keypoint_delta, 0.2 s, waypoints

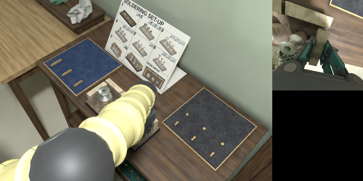R 26 887 487, 0 100 0, 69 0 -73, 24. Camera 977, 0 79 61, 100 0 0

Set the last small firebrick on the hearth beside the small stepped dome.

R500504500508499492493499507
